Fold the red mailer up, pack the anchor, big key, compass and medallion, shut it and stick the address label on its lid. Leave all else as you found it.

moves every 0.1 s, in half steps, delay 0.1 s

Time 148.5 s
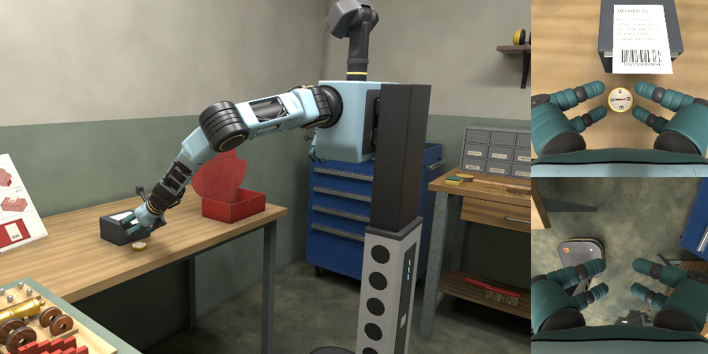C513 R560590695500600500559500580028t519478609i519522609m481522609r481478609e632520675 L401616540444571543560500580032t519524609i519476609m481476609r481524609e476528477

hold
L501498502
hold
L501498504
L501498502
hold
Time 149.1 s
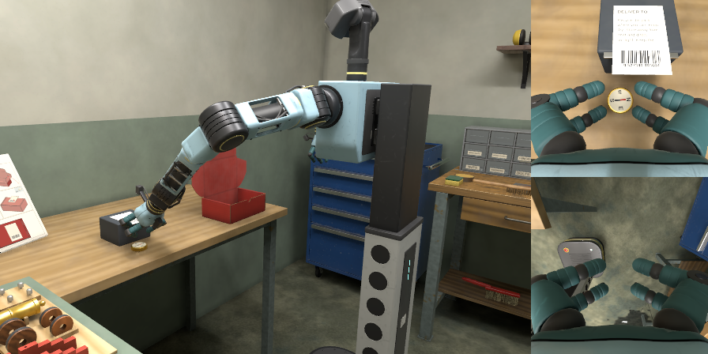C513 R560590695500600500559500580028t519478609i519522609m481522609r481478609e632520675 L401616540444571542560500580032t519524609i519476609m481476609r481524609e476528477

hold
Lt500496500i500503500m500504500r500497500
Lt500495500i500505500m500505500r500495500
Lt500495500i500505500m500505500r500495500
Lt500495500i500505500m500505500r500495500
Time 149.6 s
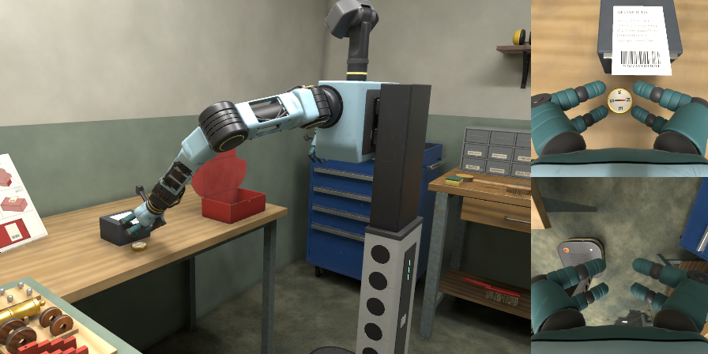C513 R560590695500600500559500580028t519478609i519522609m481522609r481478609e632520675 L401616541444571542560500580025t519520609i519479609m481479609r481521609e476528477

Lt500495500i500505500m500505500r500495500
Lt500495500i500505500m500505500r500495500
Lt500495500i500505500m500505500r500495500
Lt500495500i500505500m500505500r500495500
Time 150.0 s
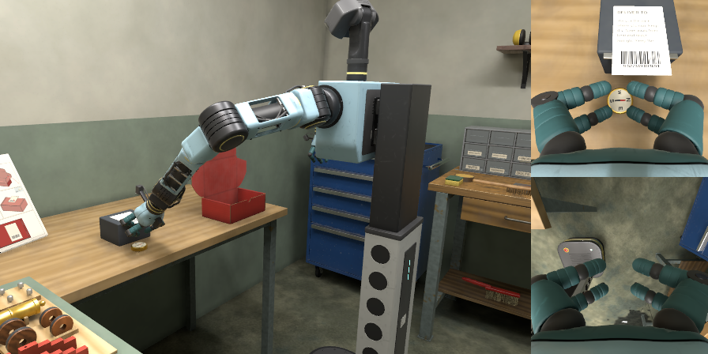C513 R560590695500600500559500580028t519478609i519522609m481522609r481478609e632520675 L401616541444571542560500580015t519515609i519484609m481484609r481516609e476528477

Lt500495500i500505500m500505500r500495500
Lt500495500i500505500m500505500r500495500
Lt500495500i500505500m500505500r500495500
Lt500495500i500505500m500505500r500495500
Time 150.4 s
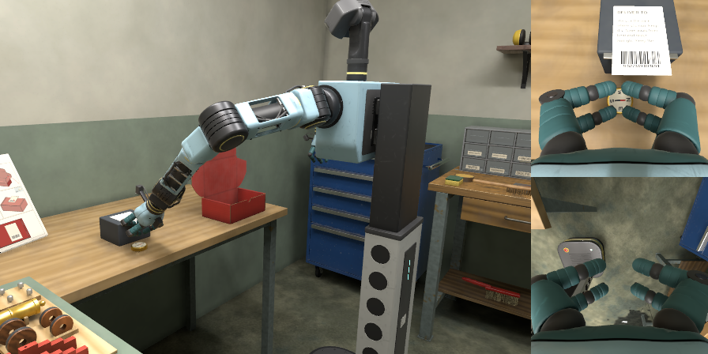C513 R560590695500600500559500580028t519478609i519522609m481522609r481478609e632520675 L401616541444571542560500580002t519508609i519490609m481490609r481510609e476528477

L502500499i500505500m500505500r500495500
L498518501t500498499i500503499m500502499r500498499
L495540506t500498498i500504497m500503498r500497498
L488552511t500497498
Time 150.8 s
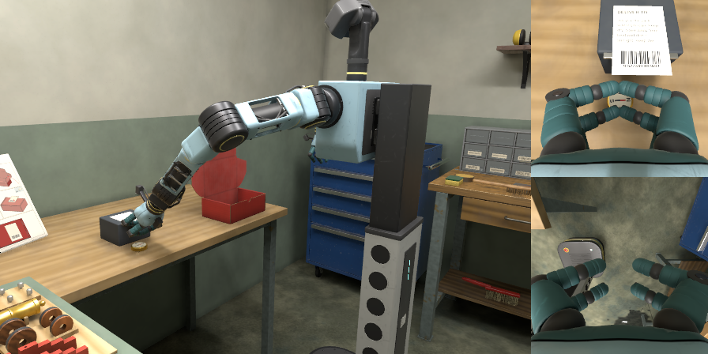C513 R560590695500600500559500580028t519478609i519522609m481522609r481478609e632520675 L401616541444571543560500580000t519505610i519493610m481494610r481507610e476528478

L481548515
L481538515
L486530512t500498498i500503497
L496522505t500499498i500503497
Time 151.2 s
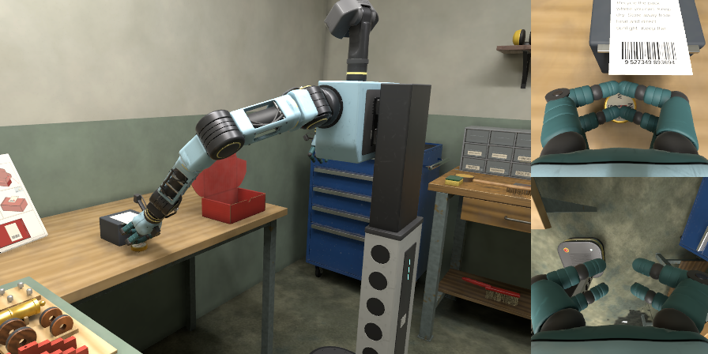C513 R559590695500600500559500580028t519478609i519522609m481522609r481478609e632520675 L398625543444571543560500580000t519505609i519493610m481494609r481507609e473535484

L507514495i500502498m500502499r500498499e506520501
L519516485t500499499e519520482
L533516475
L541512464m500501500r500499500
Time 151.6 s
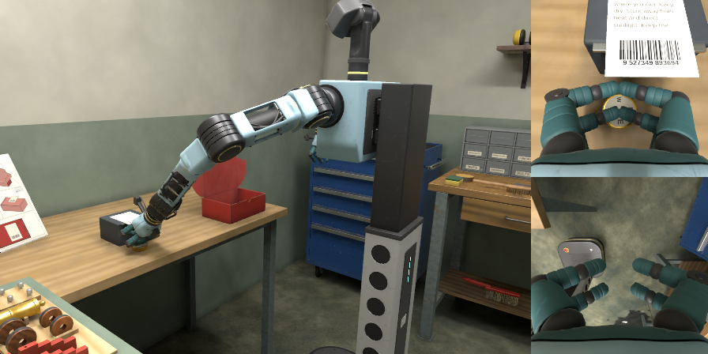C513 R560590695500600500559500580028t519478609i519522609m481522609r481478609e632520675 L399625543444571543560500580000t519505609i519493609m481494607r481506607e474536482

L543508460t500499499
L533500467r500500501
L520488476m500500501e524494471
L511486488e516496481
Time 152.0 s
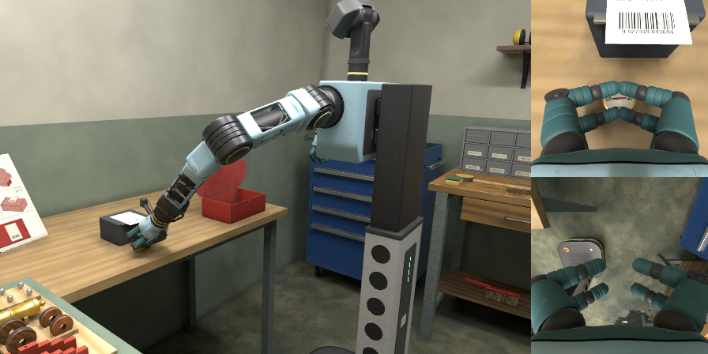C513 R560590695500600500559500580028t519478609i519522609m481522609r481478609e632520675 L405625538444571542560500580000t519506609i519493609m481494607r481506607e478536477

Le509496489
Lt500499499m500501499
Li500501498r500499499
hold
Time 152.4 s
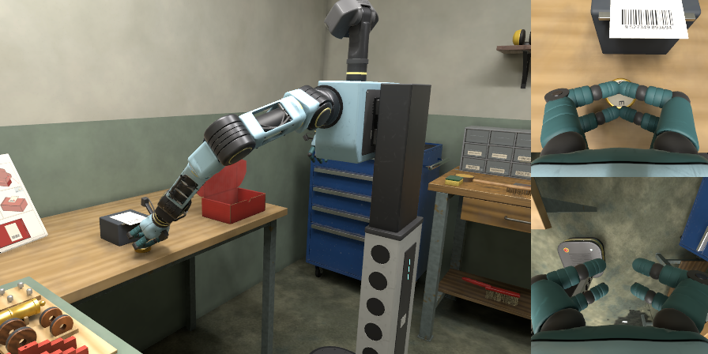C513 R560590695500600500559500580028t519478609i519522609m481522609r481478609e632520675 L406624537444571542560500580000t519506609i519493609m481493608r481507608e480535475

hold
L477500516
L459504533m500502499
L459508536i500502499
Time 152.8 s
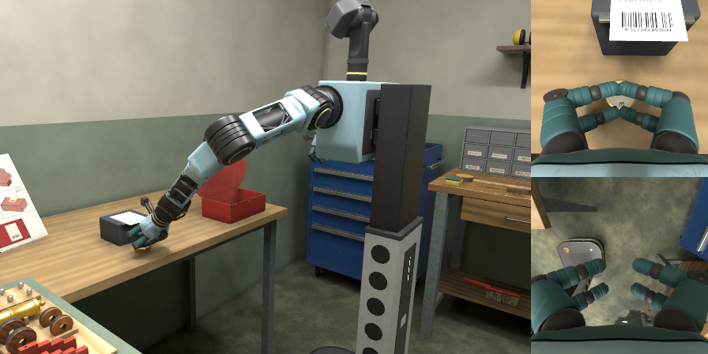C513 R560590695500600500559500580028t519478609i519522609m481522609r481478609e632520675 L405624538444571542560500580000t519506608i519492608m481493608r481507608e480535475

L472514527
L488518511
L498518504
L502518499
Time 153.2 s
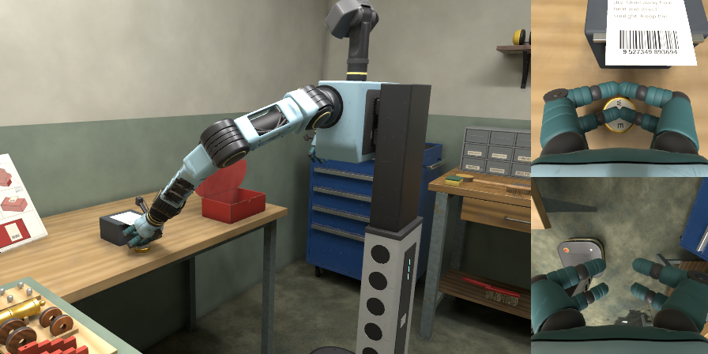C513 R560590695500600500559500580028t519478609i519522609m481522609r481478609e632520675 L400625542444571542560500580000t519506608i519492608m481494607r481506607e476538480

L505518497m500501501
L512518489m500501501
L520518484
L527516476e525512476
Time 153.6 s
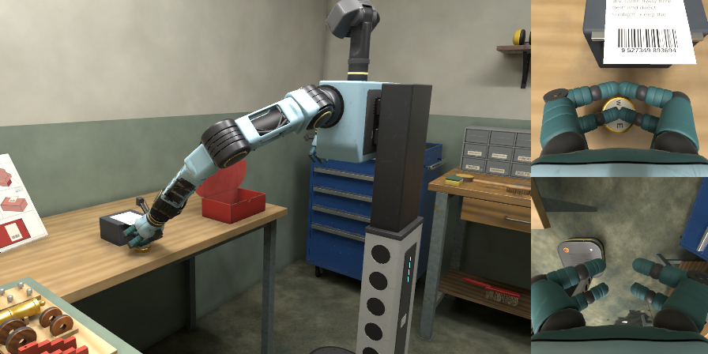C513 R560590695500600500559500580028t519478609i519522609m481522609r481478609e632520675 L401625542444571542560500580000t519506608i519492608m481494606r481506606e477538480

L531516471m500500502e530514472
L533516470r500501502
L528516471
L519516478m500499502
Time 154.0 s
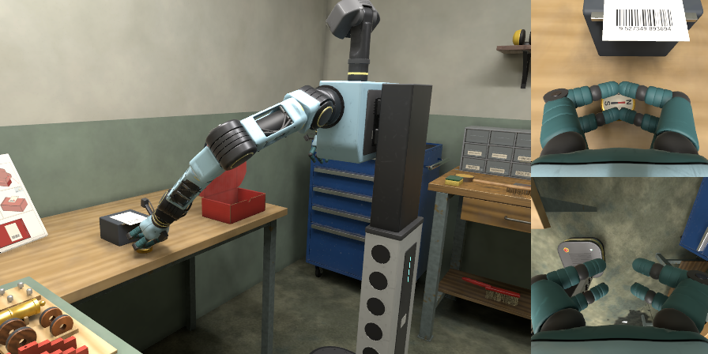C513 R560590695500600500559500580028t519478609i519522609m481522609r481478609e632520675 L406625538444571542560500580000t519506608i519492608m481494606r481506606e481538475

L510512486503500501500
L504500492r500501502e513506491
L501486494e511496488
L499484496m500499502
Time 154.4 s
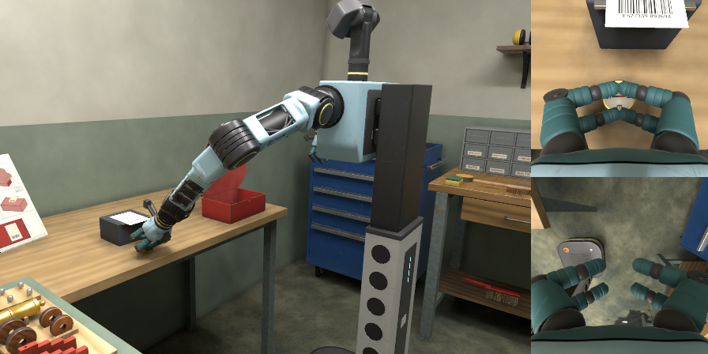C513 R560590695500600500559500580028t519478609i519522609m481522609r481478609e632520675 L408626537444571542560500580000t519506608i519492608m481493606r481507606e482538474

hold
hold
Lm500501500
Lr500499500
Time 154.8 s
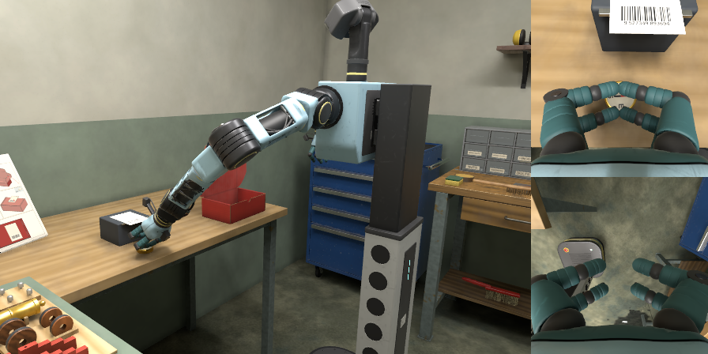C513 R560590695500600500559500580028t519478609i519522609m481522609r481478609e632520675 L407624536444571543560500580000t519506608i519492608m481493608r481508608e483537473

hold
L500498500495500493500t500502501i500499500m500499501r500501501
L498494501486498483500t500511503i500491503m500490503r500510503
L497490499478498472500t500520504i500481504m500481504r500519504
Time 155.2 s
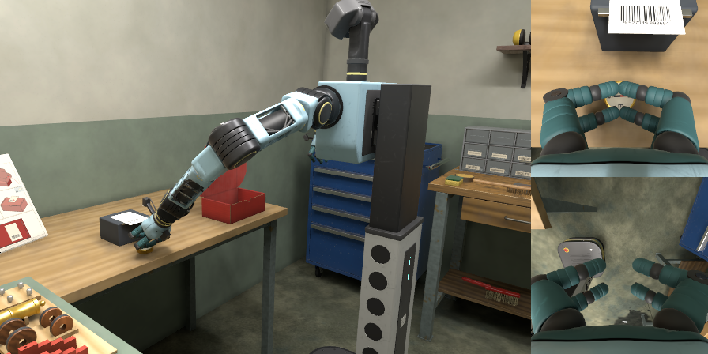C513 R560590695500600500559500580028t519478609i519522609m481522609r481478609e632520675 L407624536445572542560500580000t519507609i519492609m481492608r481508608e482537473

L500488500472500463500t500520503i500480504m500479504r500520504
L504490502470502457500t500514501m500485502
L505490507470502457500i500493500m500493501
L505490507470500457500t500502500
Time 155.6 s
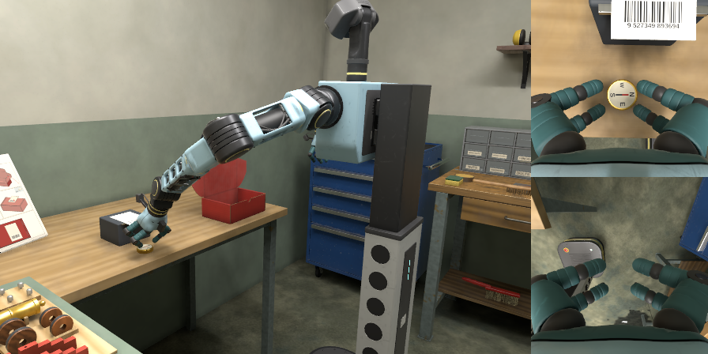C513 R560590695500600500559500580028t519478609i519522609m481522609r481478609e632520675 L407623536459586530559501580039t519528612i519473613m481472612r481527612e479535476

L501488504470500457500r500501500
L499488503469500458500
L499490503469500458500t500499500i500500501r500499500
L502490503473500465500t500499500i500500501
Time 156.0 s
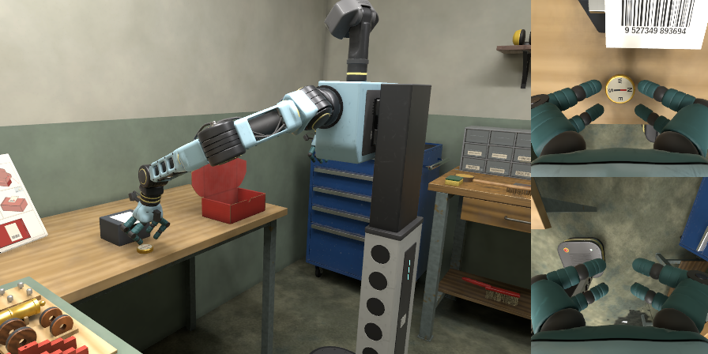C513 R560590695500600500559500580028t519478609i519522609m481522609r481478609e632520675 L407621536480597515560500580040t519528612i519472612m481472613r481528613e474538483

Lt500499500i500500501
Lt500501500i500500499
Lt500501500i500500499
hold
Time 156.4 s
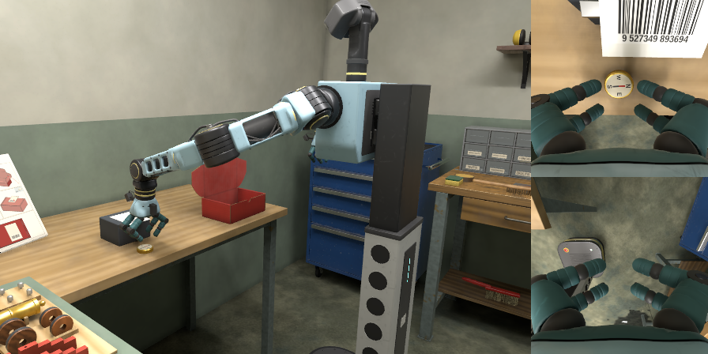C513 R560590695500600500559500580028t519478609i519522609m481522609r481478609e632520675 L408621537493600506560500580040t519528612i519472613m481472613r481528613e471541491

hold
L501522497
L499542496
L499554496
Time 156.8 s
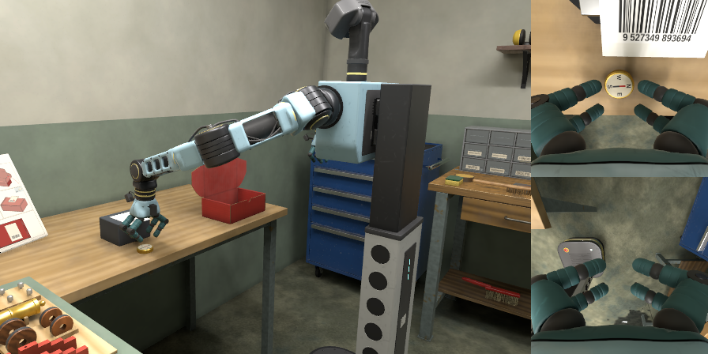C513 R560590695500600500559500580028t519478609i519522609m481522609r481478609e632520675 L408622537493600505560500580040t519528612i519472612m481472613r481528613e470541491

L499552496
L502546496500500500500r500501500
L503538498
L503526498
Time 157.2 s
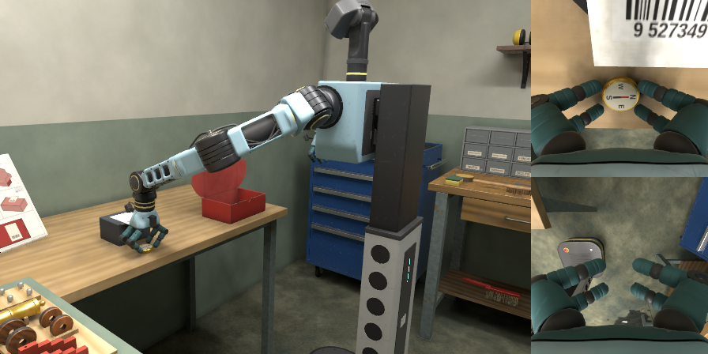C513 R560590695500600500559500580028t519478609i519522609m481522609r481478609e632520675 L408631536493600505559500580040t519528612i519472612m481472613r481528613e470545495

hold
hold
hold
L502510499m500499501
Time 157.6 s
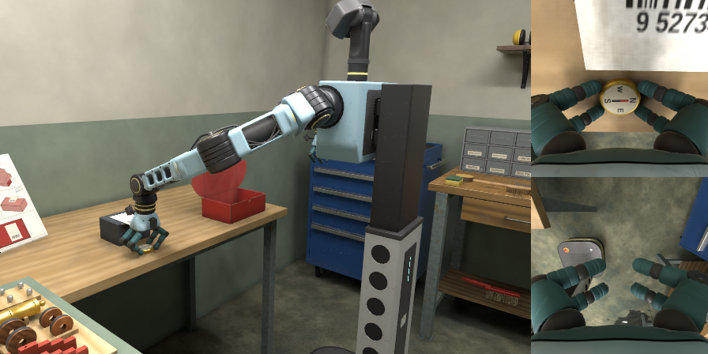C513 R560590695500600500559500580028t519478609i519522609m481522609r481478609e632520675 L408632536493600505559500580040t519528612i519472612m481472612r481528612e470546496

hold
Lt500497498i500503498m500503498r500497498
hold
Lt500497498i500503498m500503498r500497498
Lt500501500i500503498m500500501r500499500
Lt500499499i500502499m500502499r500498499
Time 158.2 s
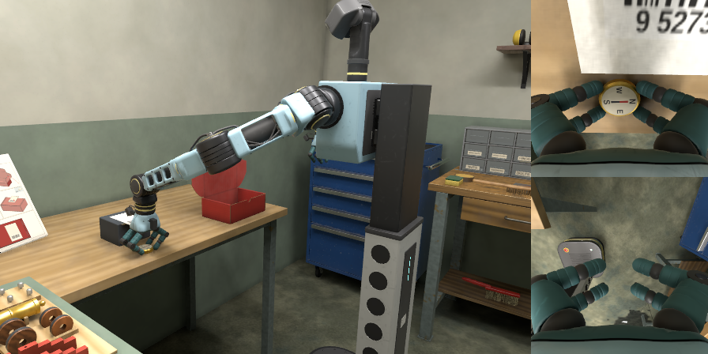C513 R560590695500600500559500580028t519478609i519522609m481522609r481478609e632520675 L408632536493600505560500580036t519526611i519474611m481475609r481525609e470546496

Lt500496498i500505498m500505498r500495498
Lt500494497i500508497m500509496r500491496
Lt500494498i500508497
L502486499
